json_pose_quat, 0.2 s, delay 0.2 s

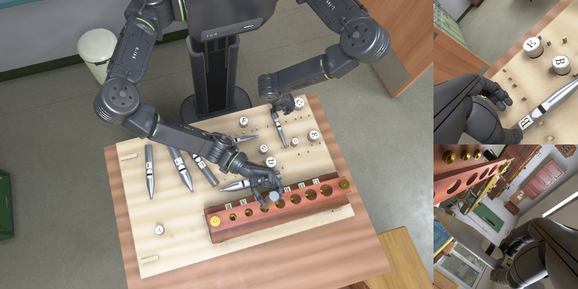R 649 -49 267, 100 0 -1, 0 100 2, 20, tips 13 21 105, 20 53 105, 5 54 105, -8 36 47, -18 35 43. L 337 125 70, 0 -18 -98, 0 -98 18, 34, tips 12 -16 104, 20 -62 106, 5 -63 105, -8 -34 56, -18 -33 50. Base. Camera 753 -219 1133, -32 8 -94, 27 96 -1
{"right": {"position": [0.649, -0.049, 0.267], "rotation": [0.704, 0.006, 0.710, 0.005], "gripper": 0.020, "thumb": [0.013, 0.021, 0.105], "index": [0.020, 0.053, 0.105], "middle": [0.005, 0.054, 0.105], "ring": [-0.008, 0.036, 0.047], "little": [-0.018, 0.035, 0.043]}, "left": {"position": [0.337, 0.125, 0.070], "rotation": [0.090, 0.996, -0.002, 0.000], "gripper": 0.034, "thumb": [0.012, -0.016, 0.104], "index": [0.020, -0.062, 0.106], "middle": [0.005, -0.063, 0.105], "ring": [-0.008, -0.034, 0.056], "little": [-0.018, -0.033, 0.050]}, "base": [0.000, 0.000, 0.000]}

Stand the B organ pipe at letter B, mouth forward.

{"right": {"position": [0.649, -0.048, 0.267], "rotation": [0.704, 0.005, 0.710, 0.005], "gripper": 0.005, "thumb": [0.014, 0.041, 0.100], "index": [0.018, 0.043, 0.103], "middle": [0.005, 0.047, 0.102], "ring": [-0.008, 0.035, 0.047], "little": [-0.018, 0.034, 0.044]}, "left": {"position": [0.337, 0.127, 0.070], "ring": [-0.008, -0.034, 0.055]}}
